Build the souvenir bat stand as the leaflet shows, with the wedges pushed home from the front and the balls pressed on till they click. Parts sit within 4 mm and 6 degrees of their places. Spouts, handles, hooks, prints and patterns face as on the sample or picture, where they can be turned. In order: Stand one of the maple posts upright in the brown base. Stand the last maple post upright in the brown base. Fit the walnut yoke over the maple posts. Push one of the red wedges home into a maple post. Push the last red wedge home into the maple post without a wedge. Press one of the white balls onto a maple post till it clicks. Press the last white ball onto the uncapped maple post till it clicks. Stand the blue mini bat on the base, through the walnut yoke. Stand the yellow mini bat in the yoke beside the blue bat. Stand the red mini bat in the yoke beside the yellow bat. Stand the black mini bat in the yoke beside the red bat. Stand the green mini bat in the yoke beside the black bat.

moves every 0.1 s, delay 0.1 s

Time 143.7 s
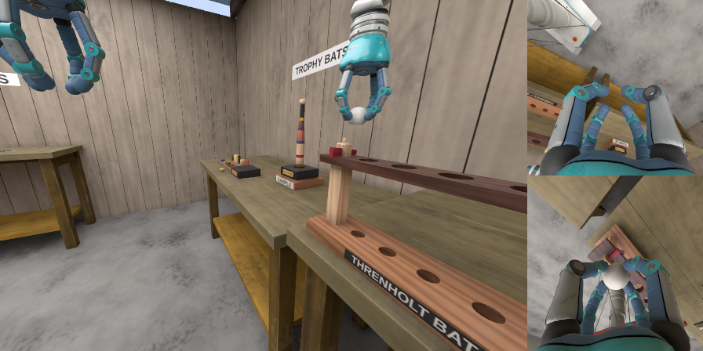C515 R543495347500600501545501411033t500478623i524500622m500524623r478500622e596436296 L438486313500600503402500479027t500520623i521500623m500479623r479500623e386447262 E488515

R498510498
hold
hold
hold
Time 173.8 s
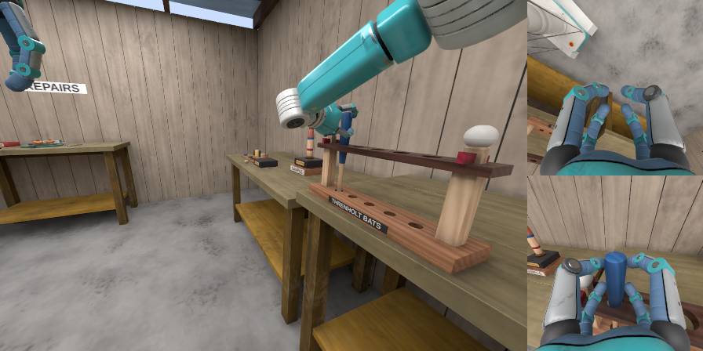C515 R559499394582513556533569436044t500471623i530500623m500529622r473500623e557463311 L423486310500600503402501479027t500520623i521500623m500479623r479500623e377448254 E488515

hold
Ri502500500
hold
hold
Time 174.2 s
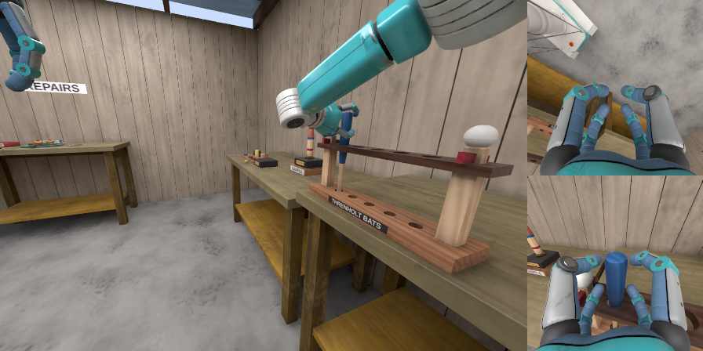C515 R559499394582513556533569436054t500466623i534500623m500534622r467500623e557463311 L423486310500600503402501479027t500520623i521500623m500479623r479500623e377448254 E488515

hold
Rm500500501
hold
hold
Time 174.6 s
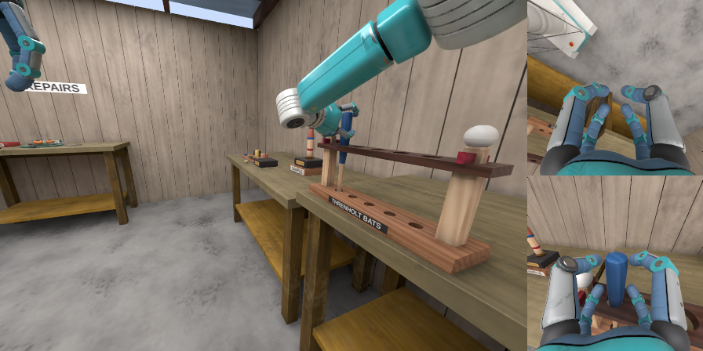C515 R559499394582513556533569436055t500466623i534500623m500534623r466500623e557463311 L423486310500600503402501479027t500520623i521500623m500479623r479500623e377448254 E488515

R499491498
R497481496
R496467494500500501500
R498455493498500502500
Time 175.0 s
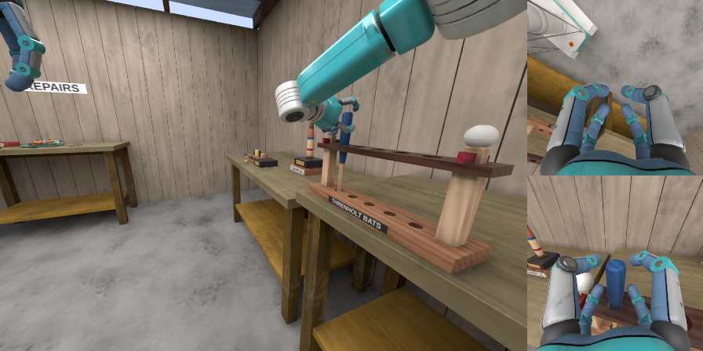C515 R558494393582513556533569436055t500466623i534500623m500534623r466500623e557460311 L423486310500600503402501479027t500520623i521500623m500479623r479500623e377448254 E488515

R510452492495500506500e517461490
R525457491492500511500
R539475490490500514500
R548496490488500516500
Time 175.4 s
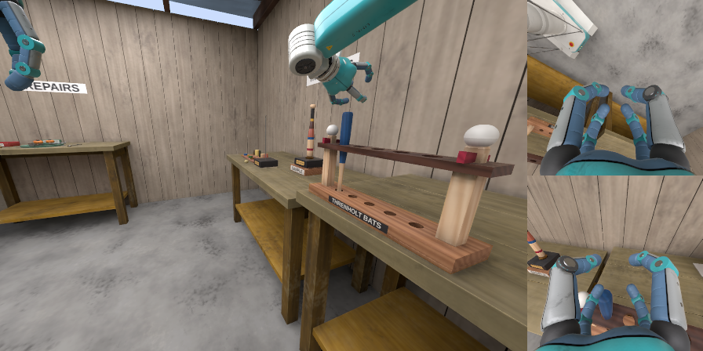C515 R568475390578531554523566428055t500466623i534500623m500534623r466500623e570441306 L423486310500600503402501479027t500520623i521500623m500479623r479500623e377448254 E488515

R548511491489500515500
R543517492491500513500 L500499499
R532515493493499509500
R520509495495500506500
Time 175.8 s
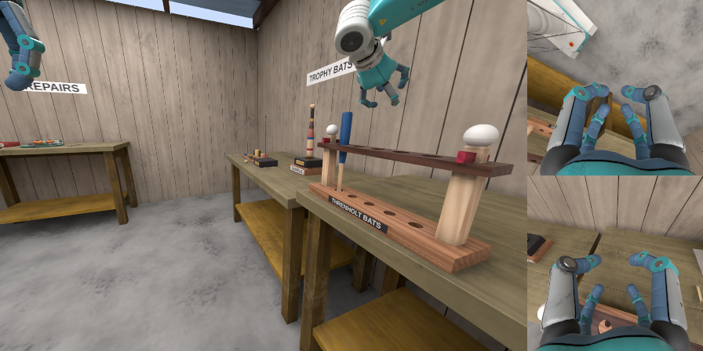C515 R586482386570553548512558419055t500466623i534500623m500534623r466500623e589440302 L423486310500600503402501479027t500520623i521500623m500479623r479500623e376448254 E488515

R509503498498500503500
R503500499
hold
hold
B499500499
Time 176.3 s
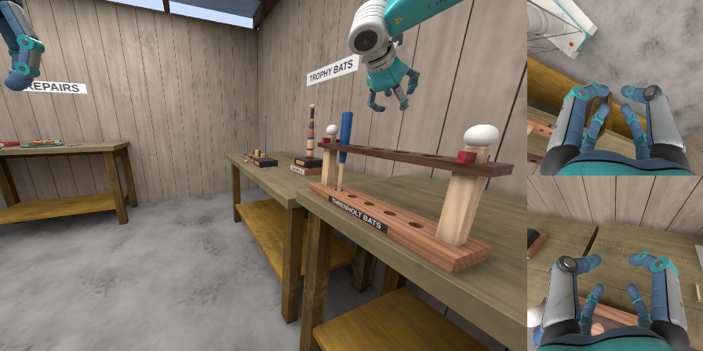C515 R588484386568556547510557418055t500466623i534500623m500534623r466500623e591440301 L423486310500600503402501479027t500520623i521500623m500479623r479500623e377448254 E488515

B492500493
B480501482
B466500472
R502496495 L502496496 B455499465
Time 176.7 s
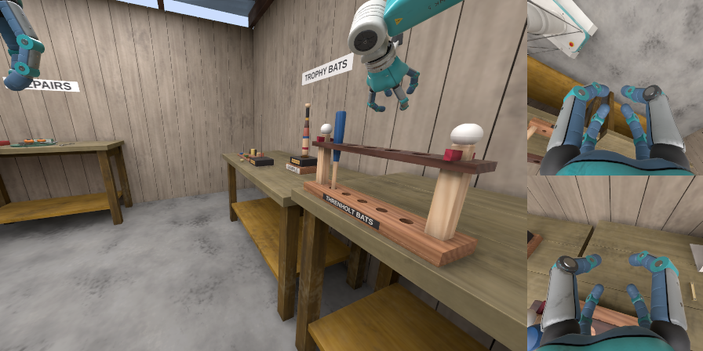C515 R588484386569556547510556418055t500466623i534500623m500534623r466500623e592440300 L423486310500600502402501479027t500520623i521500623m500479623r479500623e377448253 E488515

R500497496500500500500 B447499453
L501499500 B443499443
R502499499 B442498439
B445497439
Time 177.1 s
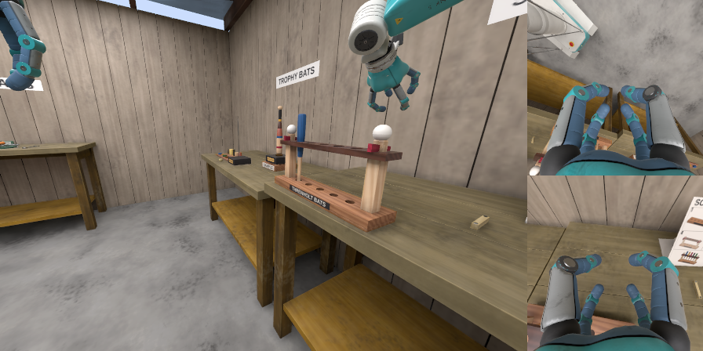C515 R589484386569556547510556418055t500466623i534500623m500534623r466500623e591440301 L423486310500600503402501479027t500520623i521500623m500479623r479500623e377448254 E488515

B453496439
R500500501 B463495442
B477495450
B490494461
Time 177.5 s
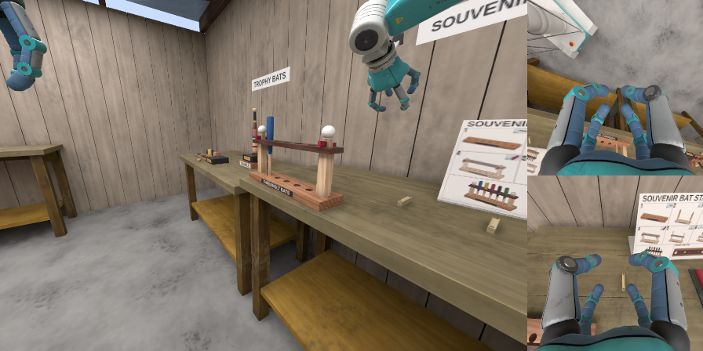C515 R589483386568556547510557418055t500466623i534500623m500534623r466500623e591440302 L423486310500600503402501479027t500520623i521500623m500479623r479500623e377448255 E488515

R500500502
R498500503 L499500501
R496498500
L499497496
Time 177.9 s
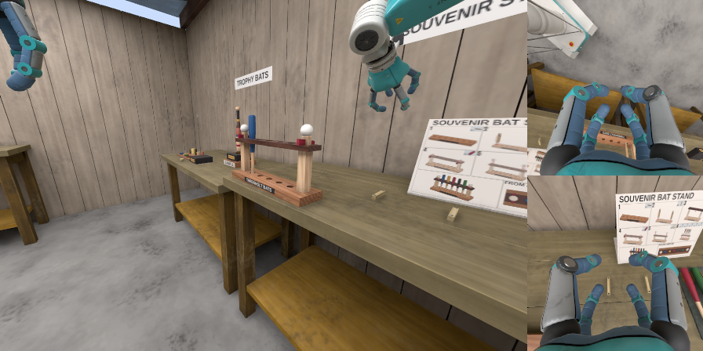C515 R588484386569556547510556418055t500466623i534500623m500534623r466500623e591440300 L423486310500600502402501479027t500520623i521500623m500479623r479500623e377448254 E488515

hold
hold
hold
hold
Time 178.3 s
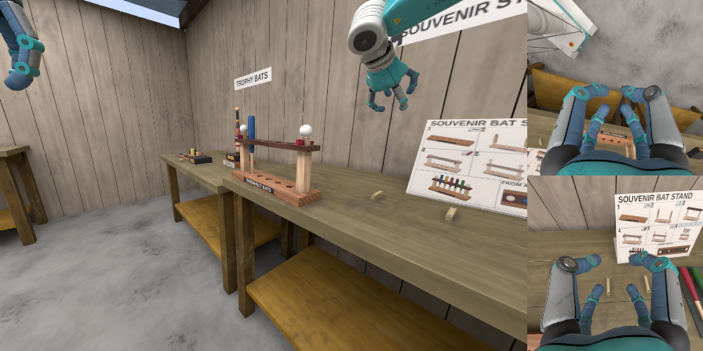C515 R588484386569556547510556418055t500466623i534500623m500534623r466500623e591440301 L423486310500600503402501479027t500520623i521500623m500479623r479500623e377448254 E488515

R502498498t500499500i501500500m500501500r499500500 B500500500
R509501496499500501500t500498500i502500500m500502500r498500500
R519505490498500503500
R533511486496500506500
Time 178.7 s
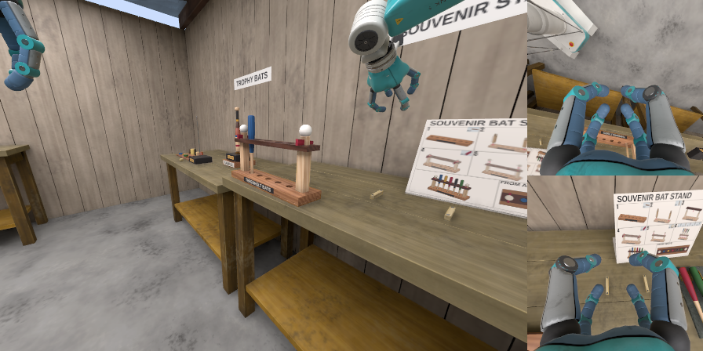C515 R590484385568556546510556418056t500465623i534500623m500535623r465500623e593440301 L423486310500600503402501479027t500520623i521500623m500479623r479500623e377448254 E488515

R546514482494500508500
R552515478494499509500
R553516477494499509500
R553517478493500509500
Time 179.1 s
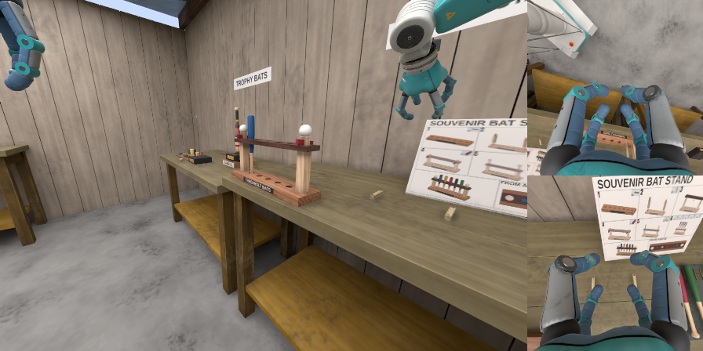C515 R610491377560568542504550413058t500464623i536500623m500536623r464500623e614442290 L423486310500600503402501479027t500520623i521500623m500479623r479500623e377448254 E488515

R553517478493500509500
R553516478494500509500
R553516478494499509500e524507475
R553516477494499509500
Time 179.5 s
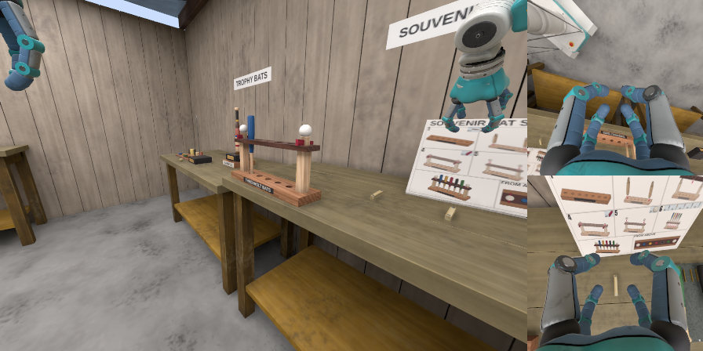C515 R631499368551578535498541409058t500464623i536500623m500536623r464500623e624446281 L423486310500600503402501479027t500520623i521500623m500479623r479500623e377448254 E488515

R553516477494500509500
R553517475493500509500
R551517473493499509500 L500499499
R549517471494499509500
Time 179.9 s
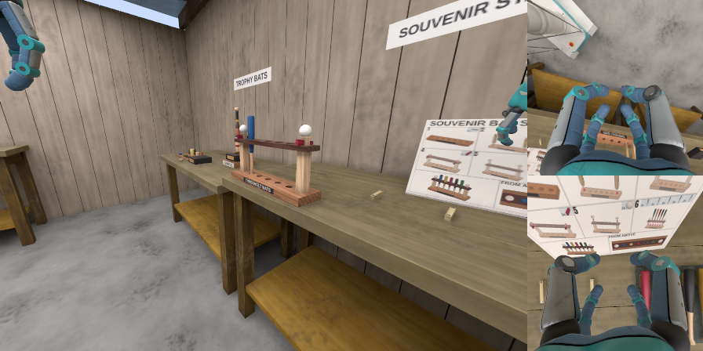C515 R654507358539588526494531405058t500464623i536500623m500536623r464500623e632450271 L423486310500600503402501479027t500520623i521500623m500479623r479500623e377448254 E488515

R547517468494500509500
R545518464493500510500
R542518461493499510500
R537517456493499510500
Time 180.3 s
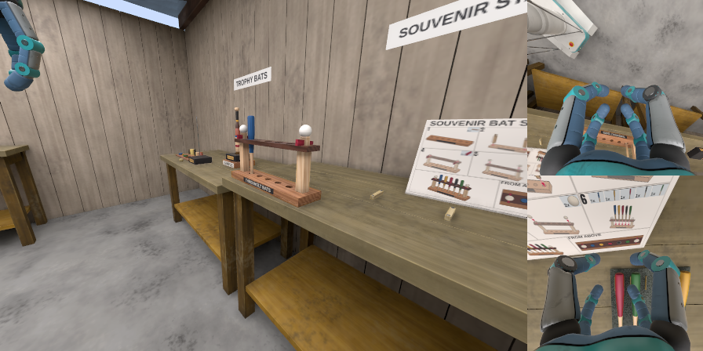C515 R674516343525595517490520403058t500464623i536500623m500536623r464500623e636454266 L423486310500600503402501479027t500520623i521500623m500479623r479500623e376448254 E488515

R531517452493499510500 L500498499
R523516448493499509500
R516515445493499509500
R512515443493500509500
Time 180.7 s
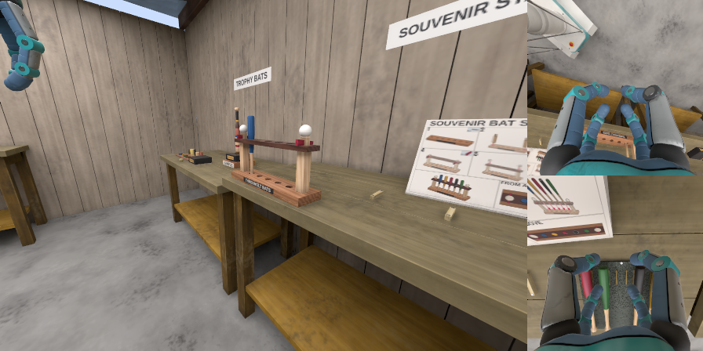C515 R688525319509599506489507401058t500464623i536500623m500536623r464500623e640457258 L423486310500600503402501479027t500520623i521500623m500479623r479500623e376448254 E488515

R510516444493500509500
R508521448494499508500
R507525455495499507500
R505525473497500504500
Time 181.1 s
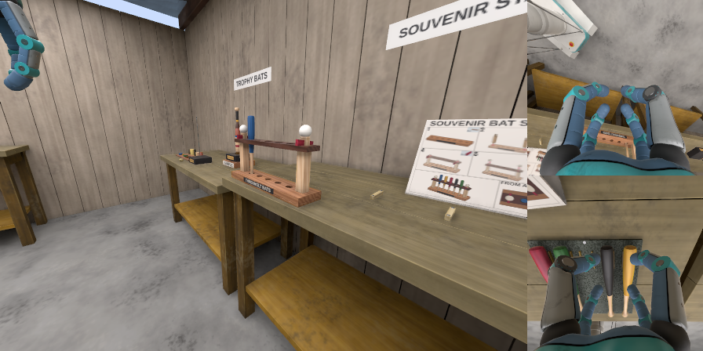C515 R692533296496600496490496401058t500464623i536500623m500536623r464500623e642458252 L423486310500600503402501479027t500520623i521500623m500479623r479500623e377448254 E488515

R502521491
R500512498
hold
hold
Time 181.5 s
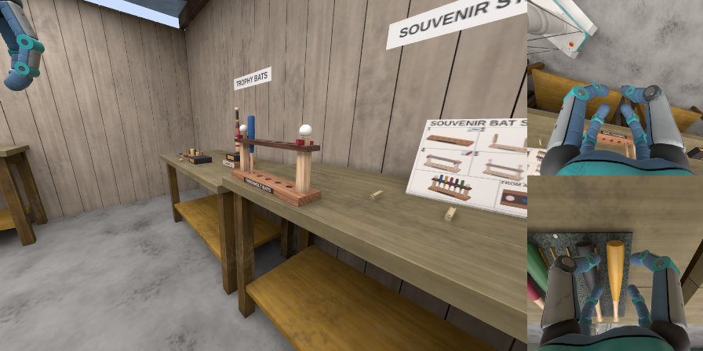C515 R693541291493600494490494401058t500464623i536500623m500536623r464500623e642460254 L423486310500600503402501479027t500520623i521500623m500479623r479500623e377448254 E488515

hold
hold
hold
R499499501
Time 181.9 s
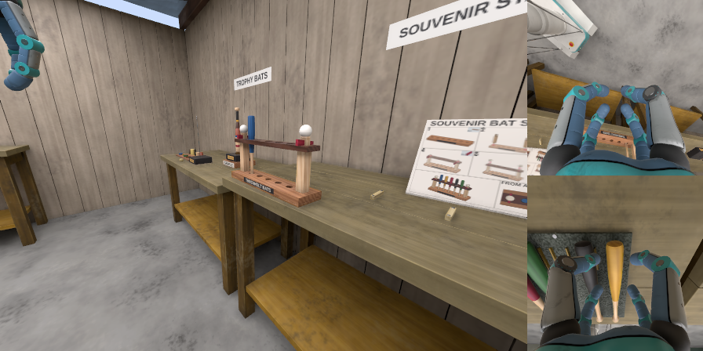C515 R693541291493600495490494401058t500464623i536500623m500536623r464500623e642460254 L423486310500600503402501479027t500520623i521500623m500479623r479500623e377448254 E488515

hold
hold
hold
R500504500500500501500
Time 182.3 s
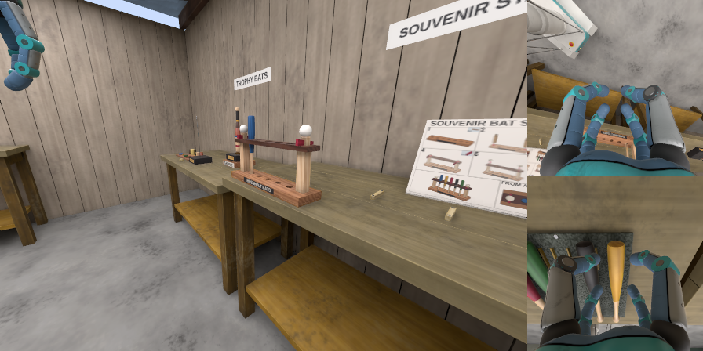C515 R692541291493600495489494401058t500464623i536500623m500536623r464500623e642460254 L423486310500600503402501479027t500520623i521500623m500479623r479500623e377448254 E488515

R501510500500499501500
R501516500
R501519500499500500500
R500516499
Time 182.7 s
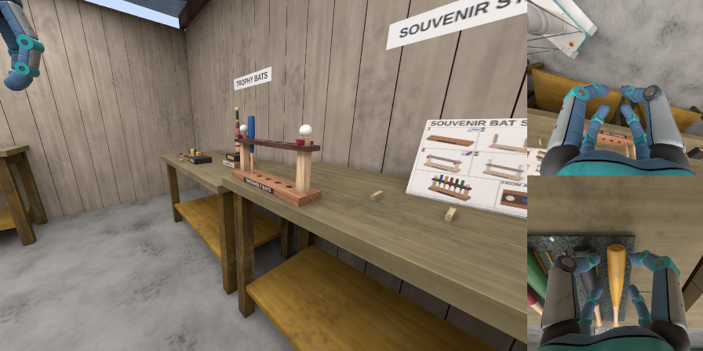C515 R692547291492600494490493401058t500464623i536500623m500536623r464500623e642464258 L423486310500600503402501479027t500520623i521500623m500479623r479500623e377448254 E488515

R501510499500500500500
R500504499
hold
hold
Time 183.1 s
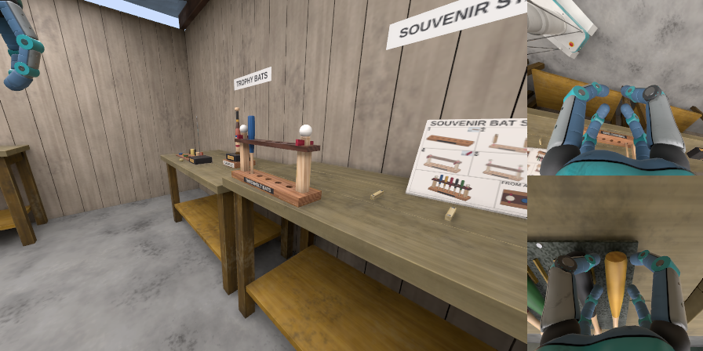C515 R693551291492599494490493401058t500464623i536500623m500536623r464500623e642465260 L423486310500600503402501479027t500520623i521500623m500479623r479500623e376448254 E488515

hold
Rt500504500i496500500m500495500r504500500
hold
Rt500505500i496500500m500495500r505500500
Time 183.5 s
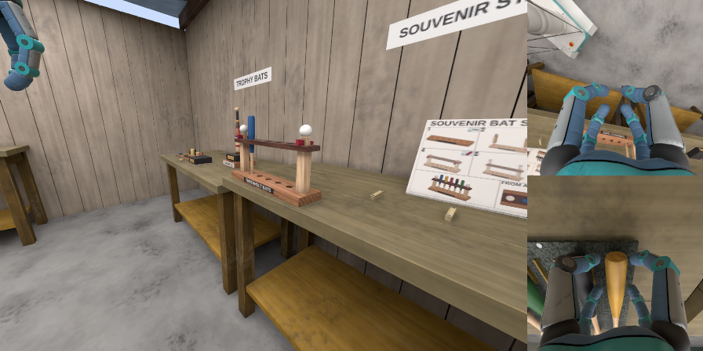C515 R693551291492599494490493401055t500466623i534500623m500534623r466500623e642465260 L423486310500600503402501479027t500520623i521500623m500479623r479500623e377448254 E488515

Rt500504500i496500500m500494500r504500500
Rt500504500i496500500m500495500r504500500
Rt500504500i496500500m500494500r504500500
Rt500504500i496500500m500494499r504500500
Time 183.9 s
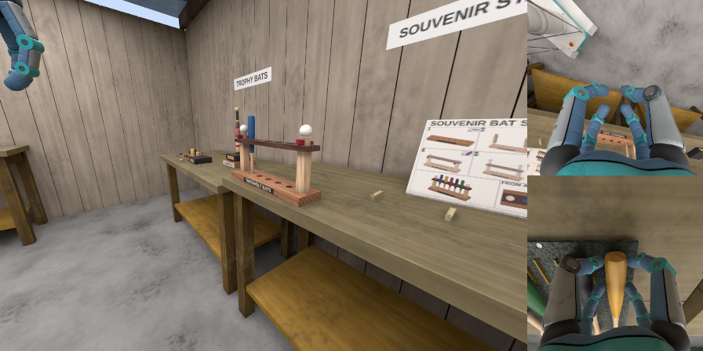C515 R693551291492599494490493401045t500471623i530500623m500529623r470500623e642465260 L423486310500600503402501479027t500520623i521500623m500479623r479500623e377448254 E488515

Rt500499500i496500500m500494499r504500500
Rt500499500i501500500m500500499r504500500
Rt500501500i499500500m500498500r501500500
Rt500507498i494500498m500493498r505500498
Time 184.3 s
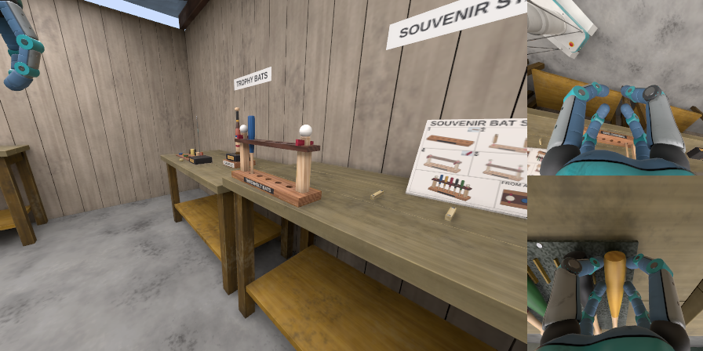C515 R693551291492599494490493401042t500471623i528500623m500526623r473500623e642465260 L423486310500600503402501479027t500520623i521500623m500479623r479500623e377448254 E488515

Rt500510497i487500496m500486495r511500496
Rt500512496i484500494m500483493r515500494
Rt500510496
Ri486500495
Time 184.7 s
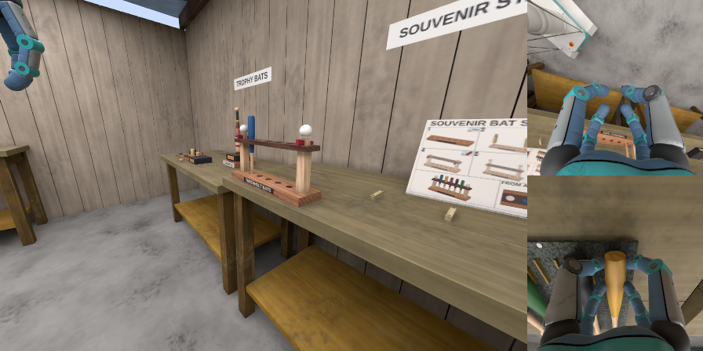C515 R693551291492599494490493401038t500473623i527500623m500525623r474500623e642465260 L423486310500600503402501479027t500520623i521500623m500479623r479500623e376448254 E488515

hold
hold
hold
hold
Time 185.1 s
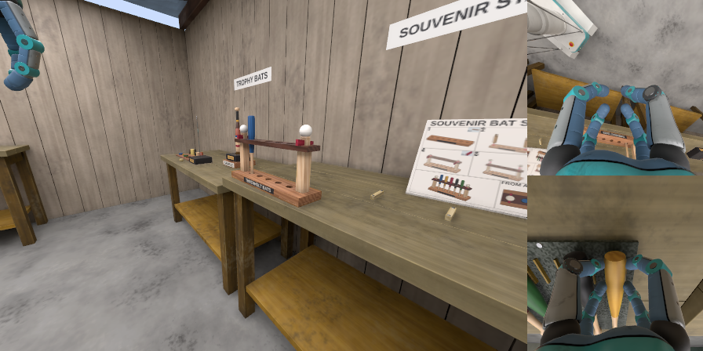C515 R693551291492599494490493401038t500474622i526500622m500525623r474500623e642465260 L423486310500600503402501479027t500520623i521500623m500479623r479500623e377448254 E488515

hold
hold
R501489499
R499476500
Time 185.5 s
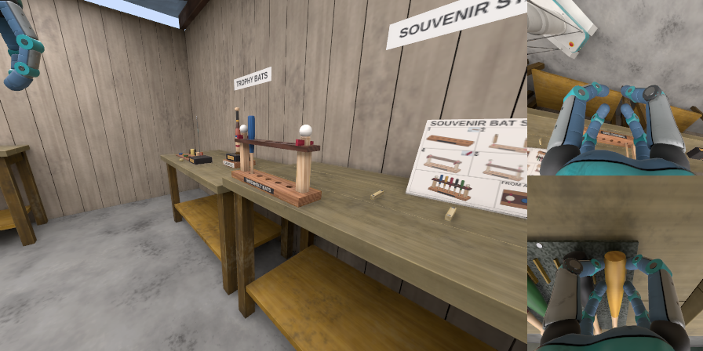C515 R693551291492599494490493401038t500474622i526500622m500525623r474500623e642465260 L423486310500600503402501479027t500520623i521500623m500479623r479500623e377448254 E488515

R490462505
R480454511
R469455518500500501500
R463462522
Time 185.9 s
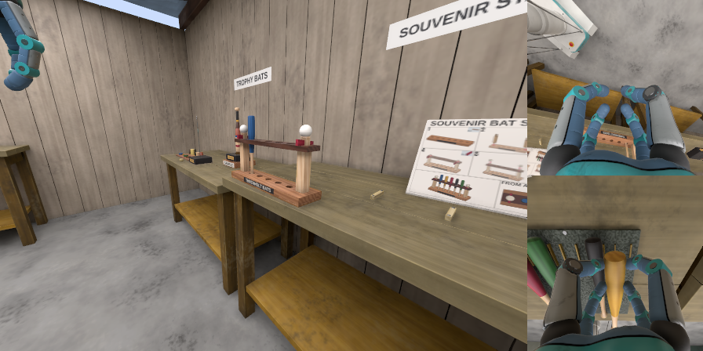C515 R687534295492600494490493401038t500474622i526500622m500525623r474500623e643456248 L423486310500600503402501479027t500520623i521500623m500479623r479500623e377448254 E488515

R470472519t500509497i487501495m499484493r515501494
R480481513i487501495m499484493r515501494
R490490506i487501495m499484493r515501494
Ri487501495m498484493r515501494
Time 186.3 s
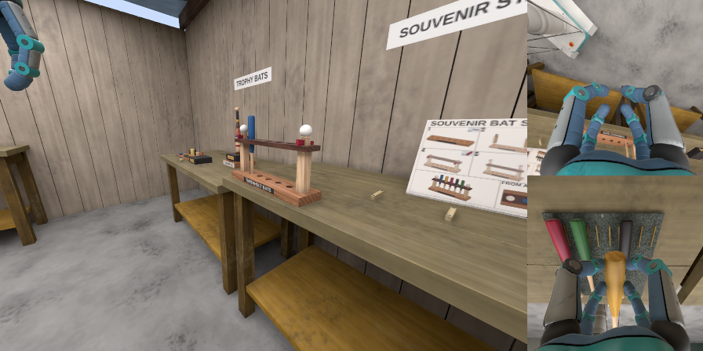C515 R675523303492600494490493401038t500474623i526500622m500525623r474500623e643454245 L423486310500600503402501479027t500520623i521500623m500479623r479500623e377448254 E488515

Ri487501495m498484493r515501494
Ri487501495m498484493r515501494
Ri487501495m498484493r515501494
Ri487501495m498484493r515501494
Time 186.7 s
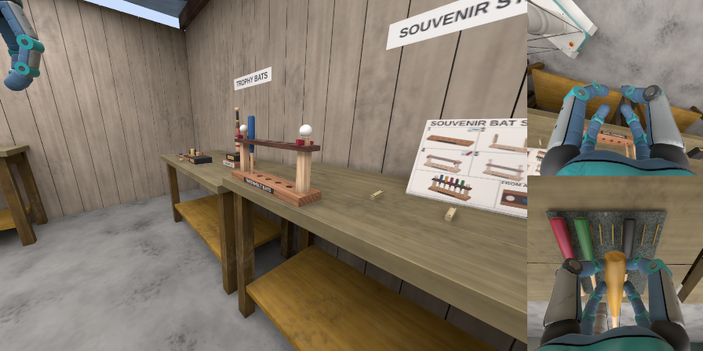C515 R675523303492599494490493401038t500474623i526500622m500525623r474500623e642454245 L423486310500600503402501479027t500520623i521500623m500479623r479500623e377448254 E488515

Ri487501495m498484493r515501494 B504500503
Ri487501495m498484493r515501494 B514500511
Ri487501495m498484493r515501494 B528501523
R498500505i487501495m498484493r515501494 B542501536
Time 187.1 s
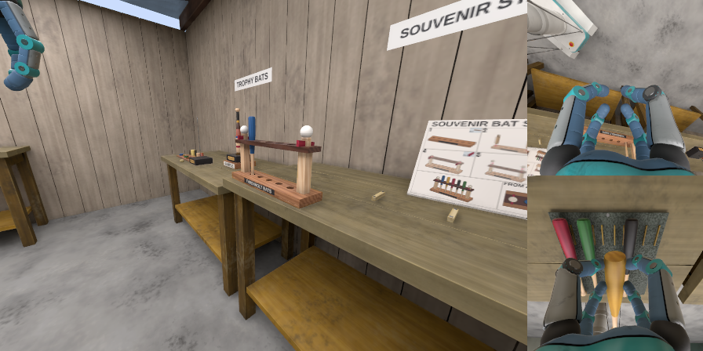C515 R675523303492600494490494401038t500474623i526500622m500525623r474500623e642454246 L423485310500600503402501479027t500520623i521500623m500479623r479500623e376448255 E488515

Ri487501495m498484493r515501494 B551501543
R500499501i487501495m498484493r515501494 B555502549
Ri487501496m498484493r515501494 L500498498 B555504548
Ri487501496m497483493r515501494 B550505539
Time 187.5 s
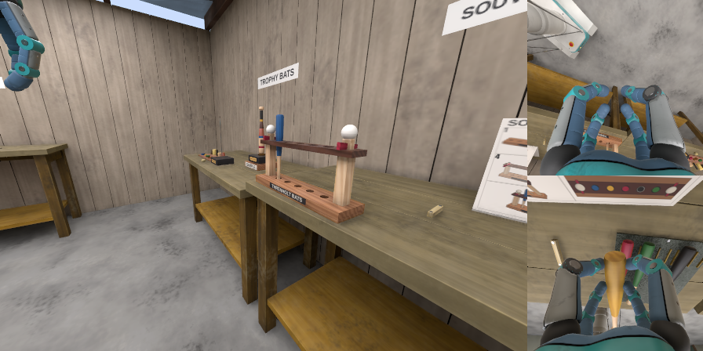C515 R675524303492599494490493401038t500474623i526500622m500525623r474500623e642454246 L423486310500600503402501479027t500520623i521500623m500479623r479500623e376448254 E488515

Ri487502496m497483493r515501494 B541505527
Ri487502495m497483493r515502494 B529506510
R502498494i487502495m497483493r515502494 L502497497 B514507493
Ri487502495m497483493r515502494
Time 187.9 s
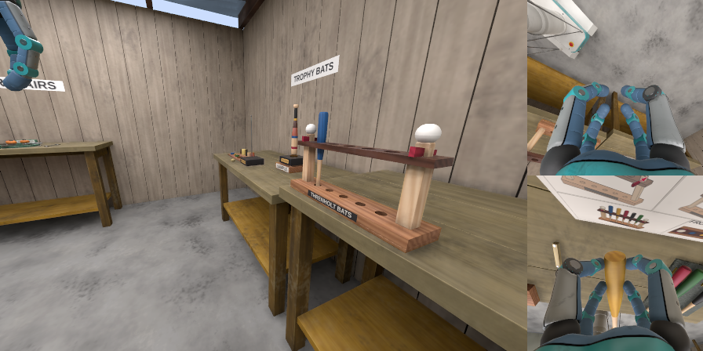C515 R675523303492599493490492401038t500474623i526500623m500525623r474500623e643454245 L423486310500600502402501479027t500520623i521500623m500479623r479500623e377448253 E488515

Ri488502496m497483493r515502494
Ri488502496m497483493r515502494
Ri488502496m497483493r515502494
Ri488502496m497483493r515502494
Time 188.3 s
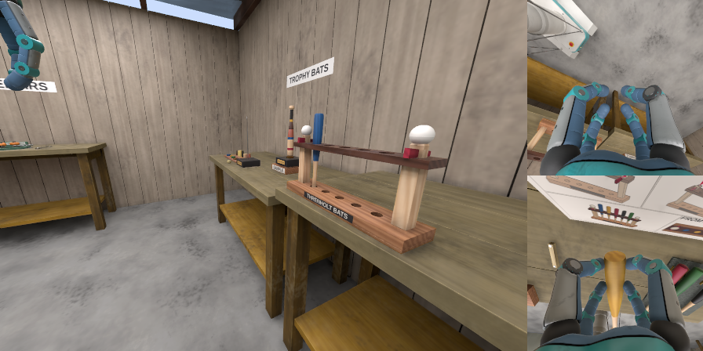C515 R675523303492599494490493401038t500474623i526500623m500525623r474500623e643454245 L423486310500600503402501479027t500520623i521500623m500479623r479500623e377448254 E488515

R501498498i488502496m497483493r515502494
Ri488502496m497483493r515502494
Ri488502496m497483493r515502494 L500499500
Ri488502496m497483493r515502494
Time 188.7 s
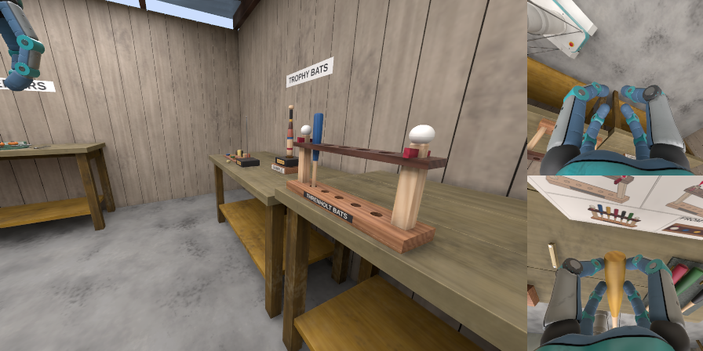C515 R675523303492599494490493401038t500474623i526500623m500525623r474500623e643454245 L423486310500600503402501479027t500520623i521500623m500479623r479500623e377448254 E488515

R500498500i488502495m497483492r516502493 B500500500
R495493504501500499500i488502495m497483492r516502493
R488487511503500496500i488502496m497483492r515502494
R479477518505500493500i488502496m497484493r514502494
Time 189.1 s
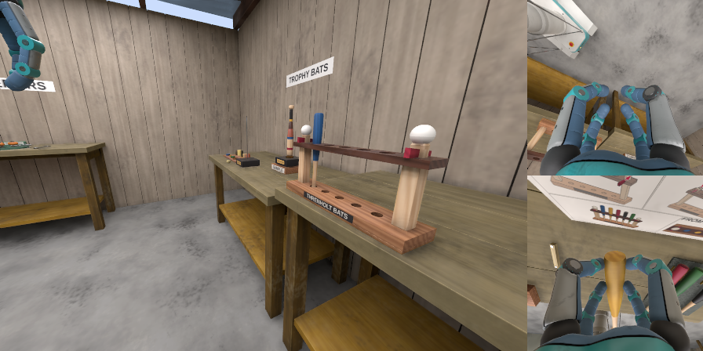C515 R674522304493600494490494401038t500474623i526500622m500525623r474500623e642454245 L423486310500600503402501479027t500520623i521500623m500479623r479500623e376448254 E488515

R470468526507500491500i488502496m497484493r515502494
R466464532509500490500i488502496m497483493r515502494
R464463533509500490500i488502496m497483492r516502493
R464463532509500490500i488502496m497483493r515502494
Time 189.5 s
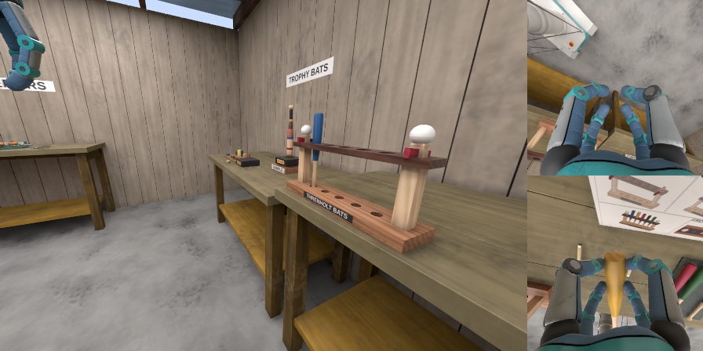C515 R663510315506600505490506401038t500474623i526500622m500525623r474500623e642452242 L423486310500600503402501479027t500520623i521500623m500479623r479500623e377448254 E488515

R464463533509500489500t500508497i488502496m497484493r515502494
R465464533508501489500i489502496m496483493r515502494
R465464533508501489500i489502496m496483492r515502494
R465463533509500489500i489502496m496483492r515502494
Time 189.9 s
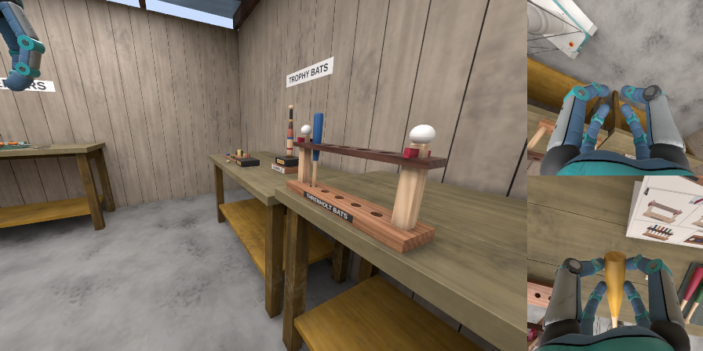C515 R646493333525595519492522403038t500474623i526500622m500525623r474500623e640451252 L423486310500600503402501479027t500520623i521500623m500479623r479500623e377448254 E488515

R465463533509500489500i489502496m496483492r515502494
R465464533509500490500i489502496m496483492r515502494
R465464533509500490500i489502496m496483492r515502494e481492537
R464464532509500489500i489502496m496483492r515502494e478490535
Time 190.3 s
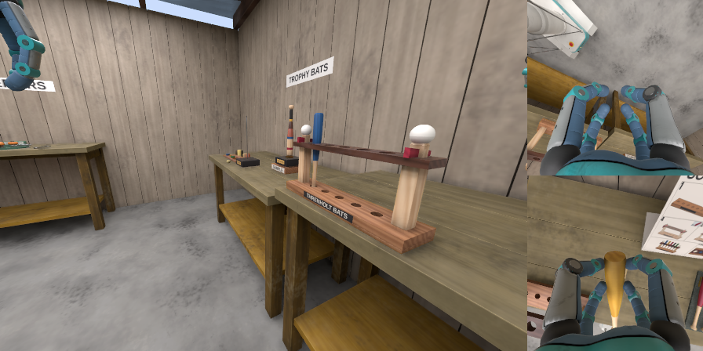C515 R630477348540586532497536407038t500474623i526500622m500525623r474500623e634449268 L423486310500600503402501479027t500520623i521500623m500479623r479500623e377448254 E488515

R464463532509500488500i489502496m496483492r515502494e474490536
R463466532509500488500i489502496m496483492r515502494
R461468533509500489500i489502496m496483492r515502494
R459469532510500488500i489502496m496483492r515502494
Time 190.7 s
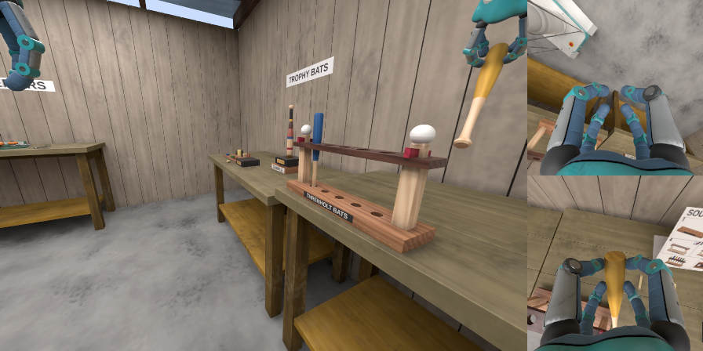C515 R614462363554572543504548413038t500474623i526500622m500525623r474500623e621445284 L423486310500600503402501479027t500520623i521500623m500479623r479500623e377448254 E488515

R457471530510500488500i489502496m496483492r515502494
R454474529510500488500i489502497m496483493r515502495
R452479527510500487500i489502497m496483493r515502495
R448484524510500487500i489502497m496483493r515502494
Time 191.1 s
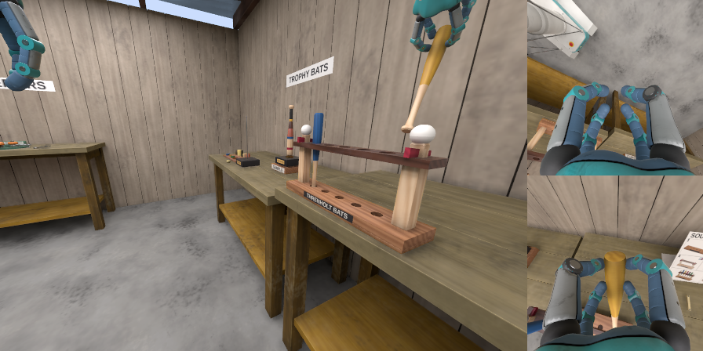C515 R598451376564557551513558419038t500474623i526500622m500525623r474500623e607442294 L423486310500600503402501479027t500520623i521500623m500479623r479500623e377448254 E488515

R445490522510500488500i489502497m496483493r515502494
R443498518510500488500i489502496m496483492r515502493e448497515
R443505513510500489500i489502496m496483492r515502494e448496510
R443507511510499489500i489502496m496483492r514502494e445499508
